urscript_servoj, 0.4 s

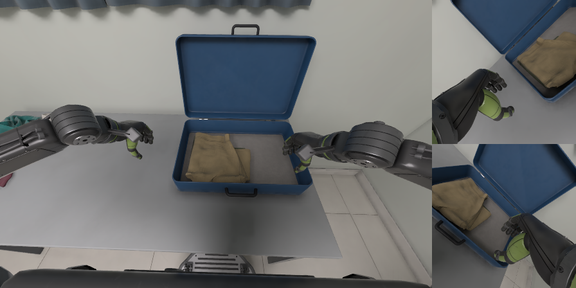R joints 62 74 -60 141 56 -75 57, 380 -227 1015, 0 1 -100, 98 18 0, 50, tips 14 15 125, 21 79 125, 4 79 126, -13 79 122, -28 81 110. L joints 66 73 -65 132 58 -71 50, 421 251 1010, 0 0 -100, -98 18 0, 49, tips 15 -14 124, 21 -79 125, 4 -79 125, -13 -80 122, -28 -82 110. Torso joints 457. Base. Head 1 50. Camera 99 2 1422, 64 2 -77, 3 -100 0
servoj([1.0777, 1.2836, -1.0556, 2.4602, 0.9853, -1.3174, 0.9975]) # right
rq_move(123) # right
set_thumb([0.014, 0.015, 0.125]) # right
set_index([0.021, 0.079, 0.125]) # right
set_middle([0.004, 0.079, 0.126]) # right
set_ring([-0.013, 0.079, 0.122]) # right
set_little([-0.028, 0.081, 0.110]) # right
servoj([1.1477, 1.2706, -1.1348, 2.2954, 1.0173, -1.2404, 0.8729]) # left
rq_move(124) # left
set_thumb([0.015, -0.014, 0.124]) # left
set_index([0.021, -0.079, 0.125]) # left
set_middle([0.004, -0.079, 0.125]) # left
set_ring([-0.013, -0.080, 0.122]) # left
set_little([-0.028, -0.082, 0.110]) # left
set_torso([0.457])
set_base([0.000, 0.000, 0.0000])
set_head([0.0256, 0.8716])

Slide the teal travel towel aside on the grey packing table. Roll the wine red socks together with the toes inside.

servoj([1.0789, 1.2797, -1.0562, 2.4606, 0.9835, -1.3217, 1.0000]) # right
set_thumb([0.015, 0.014, 0.125]) # right
set_index([0.021, 0.080, 0.125]) # right
set_ring([-0.013, 0.080, 0.122]) # right
set_little([-0.028, 0.082, 0.110]) # right
servoj([1.1462, 1.2728, -1.1353, 2.2949, 1.0173, -1.2378, 0.8722]) # left
rq_move(122) # left
set_little([-0.028, -0.082, 0.109]) # left
set_base([-0.001, 0.012, -0.0001])
